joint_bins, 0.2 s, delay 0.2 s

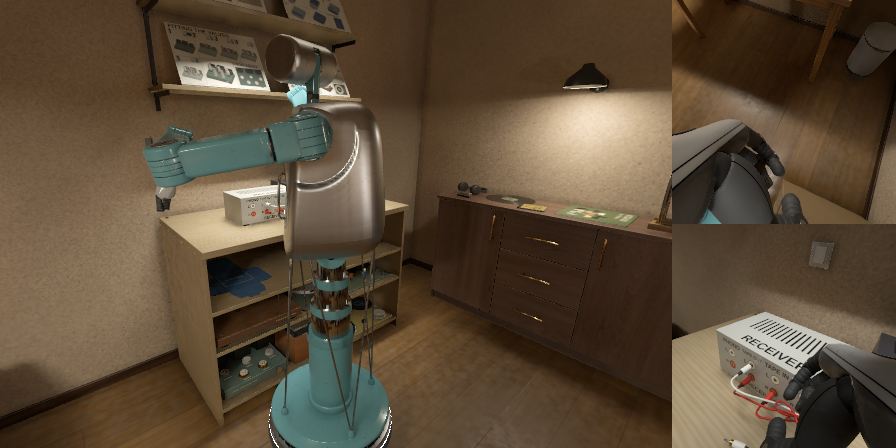R joints 152 51 87 125 86 84 49, 135 -497 1003, 30 46 -84, 83 -55 -1, 13, tips 17 27 107, 17 67 108, 6 43 74. L joints 84 15 -79 92 -118 91 -1, 534 -8 1026, 39 -62 -68, 1 -74 67, 13, tips 17 -27 106, 18 -67 108, 7 -44 74. Torso joints 343. Base. Camera -19 1036 1276, 0 -96 -29, -100 -1 1

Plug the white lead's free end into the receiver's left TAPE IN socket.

124 142 140 120 134 122 122 34 128 128 128 128 128 128 128 128 128 128 128 128 128 128 128 128 35 128 128 128 128 128 128 128 128 128 129 128 128 128
